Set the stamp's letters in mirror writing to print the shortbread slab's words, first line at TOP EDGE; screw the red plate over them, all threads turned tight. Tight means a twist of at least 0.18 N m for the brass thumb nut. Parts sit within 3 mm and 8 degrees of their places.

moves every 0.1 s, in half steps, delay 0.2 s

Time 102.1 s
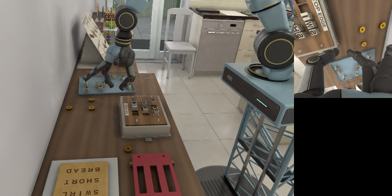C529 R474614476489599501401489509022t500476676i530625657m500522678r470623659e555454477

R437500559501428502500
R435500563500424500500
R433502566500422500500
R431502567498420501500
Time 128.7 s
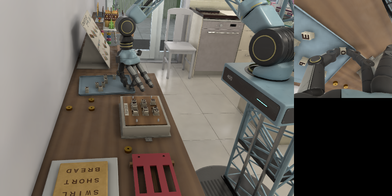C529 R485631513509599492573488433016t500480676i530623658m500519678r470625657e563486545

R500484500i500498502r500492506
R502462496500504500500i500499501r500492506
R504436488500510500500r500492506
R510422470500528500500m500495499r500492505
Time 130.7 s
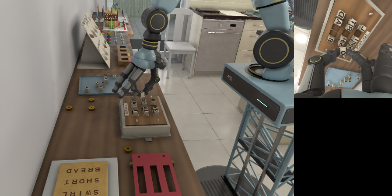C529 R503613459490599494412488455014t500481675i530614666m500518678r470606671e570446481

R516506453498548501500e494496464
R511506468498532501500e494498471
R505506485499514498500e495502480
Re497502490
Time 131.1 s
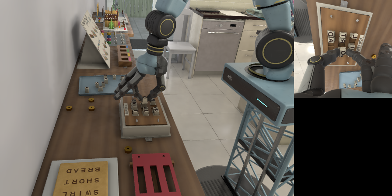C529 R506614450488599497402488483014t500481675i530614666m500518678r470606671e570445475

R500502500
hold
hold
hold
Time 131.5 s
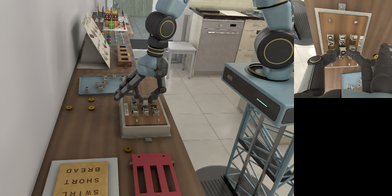C529 R506614450489599497402489486014t500481675i530614666m500518678r470606671e569445472

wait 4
R500508500500504500500
R500518500
R500522500
R500518500
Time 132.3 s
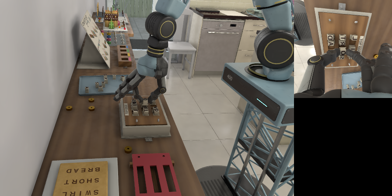C529 R506615450489599497401489487014t500481675i530614666m500518678r470606671e568446472

R501512502
R500510500
R498508501
R499506503
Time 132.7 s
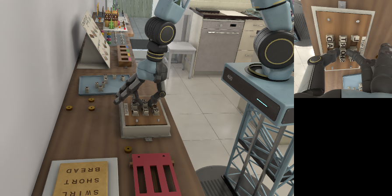C529 R506619450489599497401489488014t500481675i530614666m500518678r470606671e565447471

hold
R500502500
hold
hold
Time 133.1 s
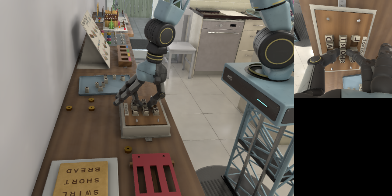C529 R506620450489599497401489488014t500481675i530614666m500518678r470606671e563448471

hold
hold
hold
R502504499t500502500m500497499
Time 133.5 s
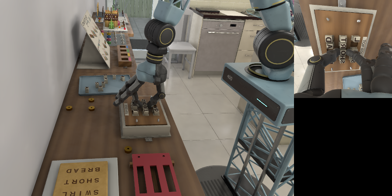C529 R506620450489599497401489488014t500481675i530614666m500518678r470606671e563448471

R502506499t500501500m500499500
R502506499t500499500m500501500
Rm500501500
Rt500498500m500501500
R501504502t500497500m500502500
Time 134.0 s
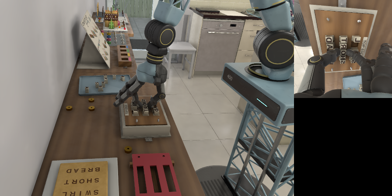C529 R506621450489599498401489488015t500481675i530614666m500519678r470606671e563448470

R501502502t500495501m500503500
R500498500500502500500t500495501m500504500
R500490500t500495501
R498482501t500496501
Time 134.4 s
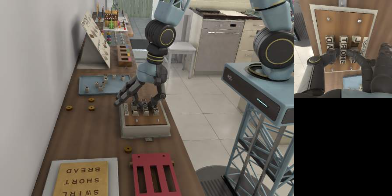C529 R507621450489599498401489488017t500480675i530614666m500520678r470606671e563448470

R493470509500498500500t500499500i500501499r500502499
R482466520i500506496m500499500r500510493
R461476540500496500500i500506495m500499500r500513491
R438490560500494500500i500509493r500512491e485516556
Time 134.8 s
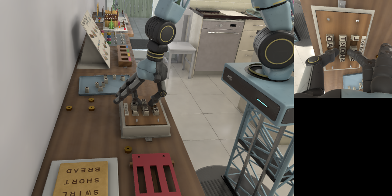C529 R506617450489599498401489488024t500475676i530614666m500523678r470606671e566447471

R421500578500494500500i500507494r500510492e471526569
R413500588500494500500r500506495
R412500590500492500500i500502498
R410500591501492502500i500503497r500503497
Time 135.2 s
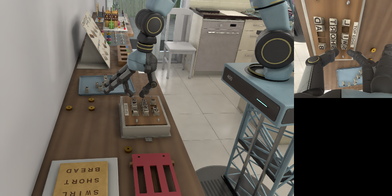C529 R495614462489599497402489485023t500476676i530623659m500522678r470619662e565449482

R410500591501492502500
R411500589501492502500
R411510589501492502500
R413524588501492502500e457560568
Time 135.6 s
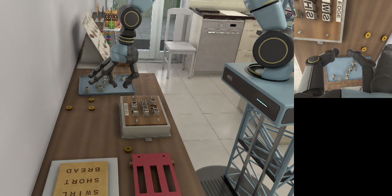C529 R476614481489599497403489479023t500476676i530622659m500522678r470624658e558457496

R424540579501494502500e454566563
R437548566501494502500i500504496e456562547
R458540539e466544525
R479526520e481524511
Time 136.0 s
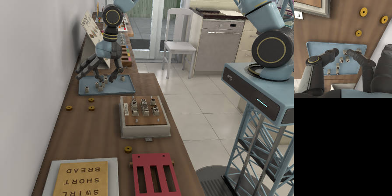C529 R459619499490599496404489474023t500476676i530622659m500522678r470624657e549469510

R494510506e494506501
Re499500498
hold
hold
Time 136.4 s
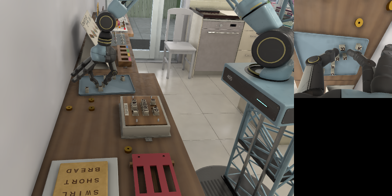C529 R453625505489599496405489472023t500476676i530622659m500522678r470624657e544476514

hold
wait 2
R499510498
R499520498
R499526498
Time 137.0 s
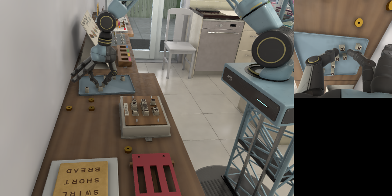C529 R453625505489599496405488472023t500476676i530622659m500522678r470624657e544476514

R500524500498500501500
R500518500
R501514502500500500500
hold
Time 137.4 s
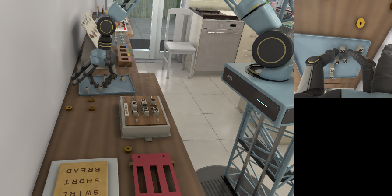C529 R453629504489599496405488472023t500476676i530622659m500522678r470624657e542478514

R500502500
hold
hold
Rt500501500i500502498m500499500
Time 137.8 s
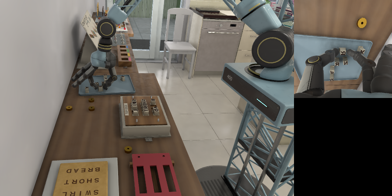C529 R453631504489599496405488472023t500476676i530622659m500522678r470624657e541479514

Rt500504500m500495500
hold
Rt500504500i500503497
Ri500503497m500497499r500499501
Rt500503499i500499500m500495498r500493506
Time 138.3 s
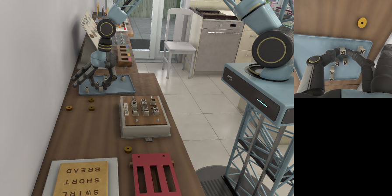C529 R453631504489599496405488472016t500479676i530621660m500518678r470624657e541479514

R500498500i500497502
R500488500t500504499i500497503m500494498r500492506
R502474499i500499501r500492506
R511446491r500492506
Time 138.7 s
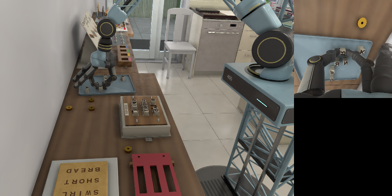C529 R453631504489599496405488472015t500479676i530615665m500518678r470619662e541479514

R524424481500502500500i500499501r500492505
R551420460500504500500r500494504
R575438443500506500500
R594466427499506498500r500497502
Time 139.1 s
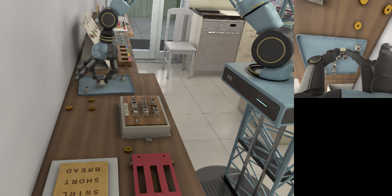C529 R456619502488599496405488473014t500480676i530615665m500517677r470609669e547472512

R604488421499506498500
R608500416499508498500
R608502416499508498500
R608500416501508497500
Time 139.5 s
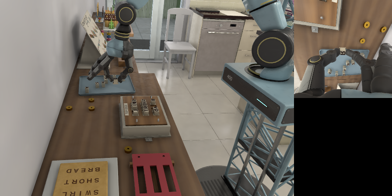C529 R476613487488599496403487477014t500480676i530614666m500517677r470606671e559458501

R608500419501506497500
R608500419499506498500e545464443
R604502421499508498500e543470448
R588504433e534478452
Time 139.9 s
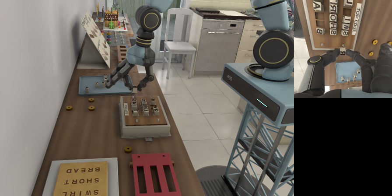C529 R498613469488599498402488483014t500480676i530614666m500517677r470606671e568448486

R567508448499504498500
R538508470
R516508488
hold
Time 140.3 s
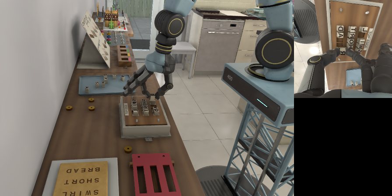C529 R515614456488599498402488487014t500480676i530614666m500517677r470606671e576443474

R500502500499500498500
hold
hold
hold
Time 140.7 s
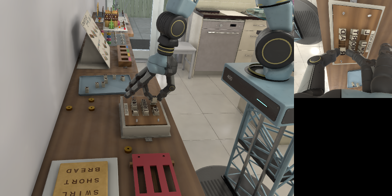C529 R516614456488599498402488487014t500480676i530614666m500517677r470606671e575443474

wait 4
R500508500500502500500
R500516500
R499520498
R501518497502500499500
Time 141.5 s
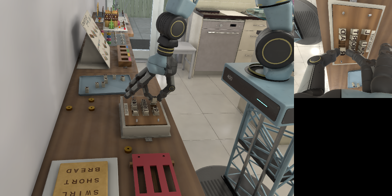C529 R516615456489599498401488488014t500480676i530614666m500517677r470606671e575443474

R500514500m500496499
R500510500
R499506503
R501504502
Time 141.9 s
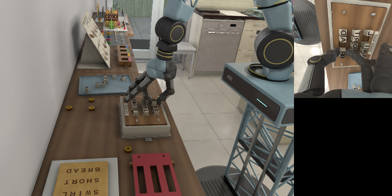C529 R515619456489599498401489488015t500480676i530614666m500518678r470606671e570445473

R500504500
R500504500
hold
hold
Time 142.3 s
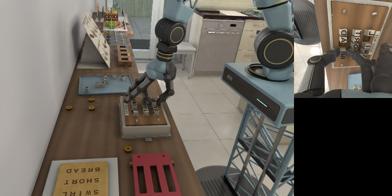C529 R515620456489599498401489488015t500480676i530614666m500518678r470606671e569445473

R500500500
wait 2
R500504500t500502499m500497499
R502506499t500499500m500499500
Rm500501500
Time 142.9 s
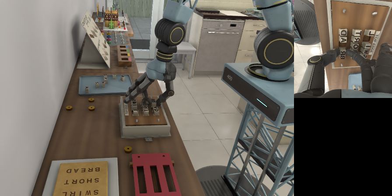C529 R515620456489599498401489488015t500480676i530614666m500518678r470606671e569446472

Rm500501500
Rt500498500m500502500
Rt500497500
Rt500495501m500503500
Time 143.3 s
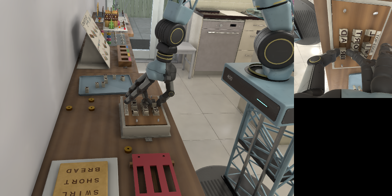C529 R516621456489599498401489488016t500480675i530614666m500519678r470606671e568446472

R501498502t500495501m500504500
R503490501
R500480500m500504500
R494470506500504500500t500499500i500504497m500501500r500507496
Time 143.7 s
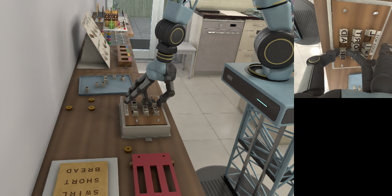C529 R516621456489599498401489488019t500477676i530614666m500520677r470606671e568446472

R485466514500510500500t500501500i500507494m500499500r500513491
R464476533500524500500t500501500i500507494r500514490
R445490552500536500500r500511491
R426500570499548498500i500505496r500508494
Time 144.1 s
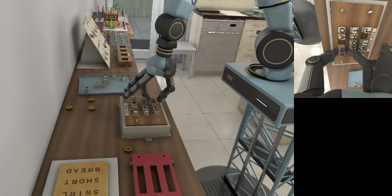C529 R514615457489599499401489491025t500475676i530617664m500523678r470612667e574444474

R414500582500556500500
R410498587501560502500i500505496
R409498585501560502500i500505496r500501499e453526519
R409500585501560502500r500501499
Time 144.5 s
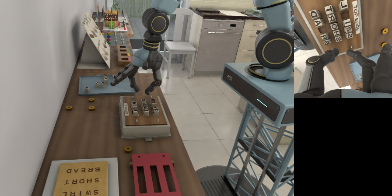C529 R500614471490599502403490523023t500476676i530620661m500522678r470623658e568446477

R408500588501560502500
R407500586503558501500i500502498
R409500585503558501500
R409512585501560502500
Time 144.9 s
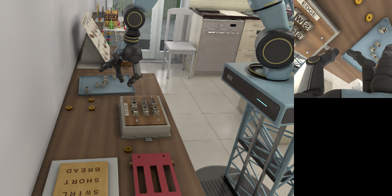C529 R482614489492599506422490562023t500476676i530623659m500522678r470624657e558453481

R411524584501558502500
R419540575503550501500
R434550561503542501500
R458542539501528502500e455546511
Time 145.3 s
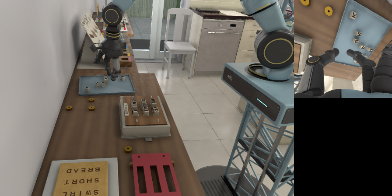C529 R463616507496599509454490588023t500476676i530623659m500522678r470625657e544463484

R479524520502514503500e477526509
R494508506
R497502499
hold
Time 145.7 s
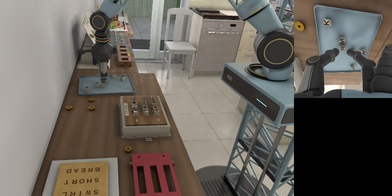C529 R454625516498599510475490596023t500476676i530623659m500522678r470625657e534473486

R500500500500500500500
hold
hold
hold
R500510500
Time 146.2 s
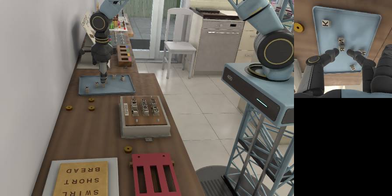C529 R453625516497599511475489596023t500476676i530623659m500522678r470625657e534473486

R499520498
R499526498
R500524500
R500518500
R500514500
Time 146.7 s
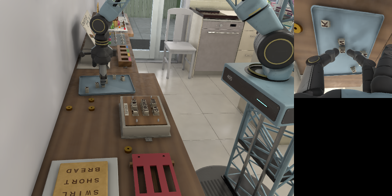C529 R453628516497599511475489596023t500476676i530623659m500522678r470625657e532475487

hold
hold
hold
hold
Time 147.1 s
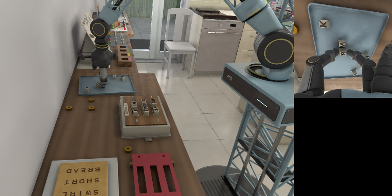C529 R453631516497599511475489596023t500476676i530623659m500522678r470625657e530477487

Rt500502500i500502498
Rt500505500m500496501
Rt500505500
Rm500495500
Rt500503499i500502498m500496498r500499501
Rt500504498i500499501m500494497r500493506
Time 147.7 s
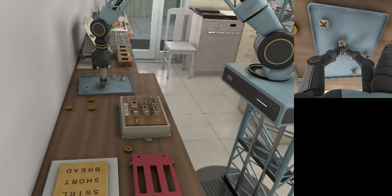C529 R453631516497599511475489596017t500480676i530622659m500519679r470625657e530477487

Ri500496503
R500490500t500505499i500495504r500492506
R502476499500502500500i500495504r500492506
R505450492500506500500i500494505r500492506
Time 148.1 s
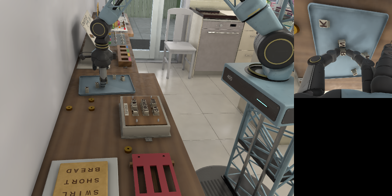C529 R453631516497599511475489596014t500481675i530619662m500518678r470619662e530477487

R510428482500512500500m500494499r500492505
R525422457500526500500i500497502r500494504
R541432433500544500500
R554458407500560500500i500501499m500493498r500497502
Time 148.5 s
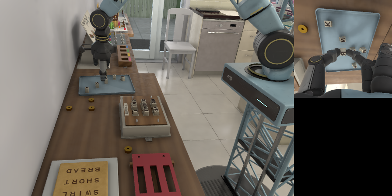C529 R454620514498599511482489598014t500481676i530613667m500519678r470609669e535471484

R561482396499570498500i500499501e529466420
R566498388499574498500i500497502e524474420
R567502390501574497500i500498501e525478422
R567502390501574497500i500501499
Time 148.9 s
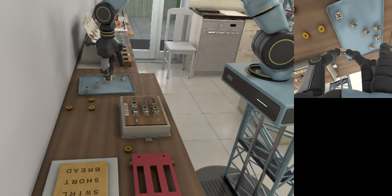C529 R466612495502599511525489596014t500481676i530613667m500518678r470606671e543462469

R566500388499574498500i500499500
R565500391499574498500i500497502m500494498
R567500390499572498500
R563502392499570498500i500496502
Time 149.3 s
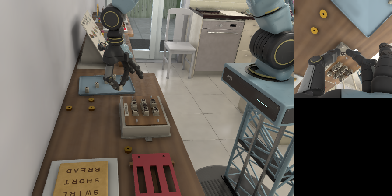C529 R481612469508599508575488565014t500481676i530610668m500518678r470606671e551456449

R560502398499568498500
R551504418499556498500
R537506441499540498500e518498456
R521508469499522498500e508504463
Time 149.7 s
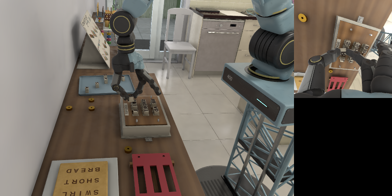C529 R492613450511599504596488527014t500481676i530606671m500518678r470606671e556454439

R508508486499508498500e501508474
Re498506489
hold
hold
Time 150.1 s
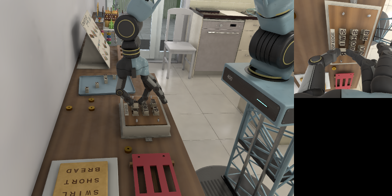C529 R496614444512599502598488513014t500481676i530606671m500518678r470606671e559454432

hold
hold
R500500500
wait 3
R498508501500502500500
R498518504e486512488
R498522504e484514482
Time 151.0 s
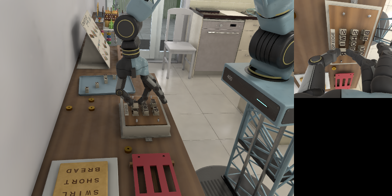C529 R496614444512599502598488514014t500481676i530606671m500518678r470606671e559454431

R500520500e488514479
R502514499e493510488
R500510500e494506494
R500506500
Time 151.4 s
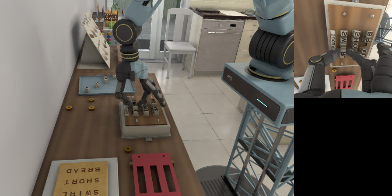C529 R496618444512599502598488513014t500481676i530606671m500518678r470606671e556457428

R500504500
R502504499
R500504500
hold
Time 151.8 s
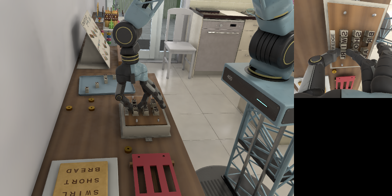C529 R496620444512599502598488513014t500481676i530606671m500518678r470606671e555458428

hold
hold
hold
hold
